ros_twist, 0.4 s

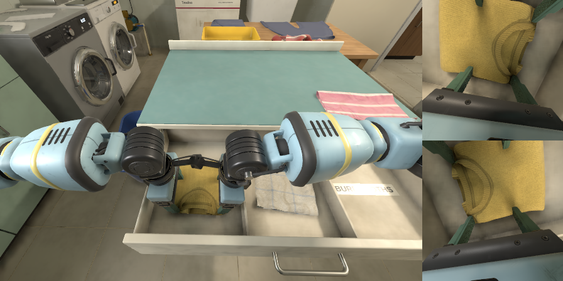R 449 -29 697, 10 16 -98, 99 -1 10, 84. L 451 95 697, 8 -13 -99, -100 2 -8, 84. Base. Head 0 48. Camera 239 0 1150, 67 0 -74, 0 -100 0

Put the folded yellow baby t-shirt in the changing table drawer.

right_twist: {linear: {x: 0.000, y: 0.000, z: -0.004}, angular: {x: 0.00, y: 0.00, z: 0.00}}
right_gripper: {position: 0.084}
left_twist: {linear: {x: 0.000, y: -0.002, z: -0.005}, angular: {x: 0.00, y: 0.00, z: 0.00}}
left_gripper: {position: 0.084}
cmd_vel: {linear: {x: 0.000, y: 0.000}, angular: {z: 0.000}}
head: {pan: 0.00, tilt: 0.00}
